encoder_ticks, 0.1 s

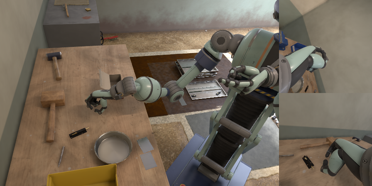R joints 28 18 16 94 -19 -78 61, 616 -544 83, 47 -8 -88, 20 -96 19, 3, tips 18 33 104, 19 59 105, 6 43 73, -10 40 65. L joints 70 13 -51 132 12 -80 151, 470 -102 477, 31 -94 14, -95 -29 12, 0, tips 33 -78 94, 29 -110 121, 5 -40 64, -10 -38 59. Torso joints 440. Camera 1029 9 834, -60 -43 -68, -63 77 6
2363,2257,2233,3117,1837,1158,2747,3,18,33,104,19,59,105,6,43,73,-10,40,65,2842,2191,1473,3547,2185,1135,3770,0,33,-78,94,29,-110,121,5,-40,64,-10,-38,59,440

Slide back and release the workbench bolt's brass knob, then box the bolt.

2459,2254,2206,2954,1801,1129,2774,10,17,29,106,18,65,108,6,43,75,-10,40,66,2842,2191,1473,3547,2185,1136,3770,0,33,-78,95,29,-110,121,5,-40,64,-10,-37,59,440
